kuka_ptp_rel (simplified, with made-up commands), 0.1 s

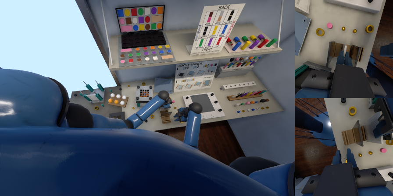R joints -1 -9 112 17 -108 -105, 354 -149 152, -11 27 -96, 93 36 0, 21. L joints -33 7 91 9 -84 -32, 447 -62 135, 12 -26 -96, -91 -42 0, 5. Torso joints 830. Base. Camera 91 17 935, 43 12 -89, 28 -96 0

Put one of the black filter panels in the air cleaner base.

R: PTP_REL {A1 -1.53, A2 1.61, A3 -1.12, A4 0.11, A5 -0.18, A6 1.16}
R: GRIP(23.8)
L: PTP_REL {A1 0.11, A2 -1.98, A3 3.77, A4 -1.03, A5 -1.56, A6 3.38}
L: GRIP(0.2)
